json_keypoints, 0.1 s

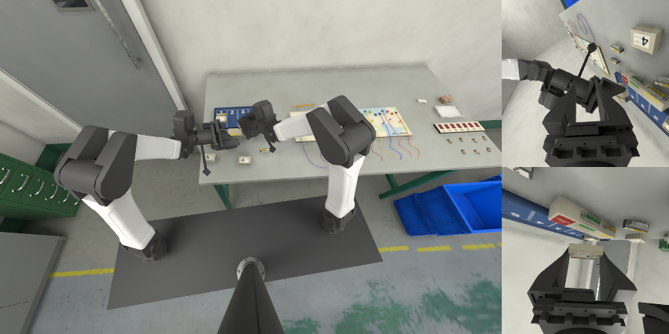R 521 -71 79, 72 43 -55, -55 83 -7, 54. L 392 -3 154, 16 -95 -25, 38 29 -88, 36. Camera 16 -9 706, 44 -6 -89, -14 -99 0
{"right": {"points": [434.8, -123.0, 144.6, 541.3, -102.2, 81.6, 500.6, -40.6, 76.4]}, "left": {"points": [372.5, 111.5, 184.0, 402.6, 5.1, 129.7, 381.2, -11.3, 178.7]}}

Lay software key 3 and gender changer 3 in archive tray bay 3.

{"right": {"points": [463.1, -103.9, 140.3, 565.3, -96.7, 70.1, 539.7, -38.1, 67.8]}, "left": {"points": [372.5, 111.4, 184.2, 402.5, 5.1, 129.7, 381.3, -11.4, 178.7]}}
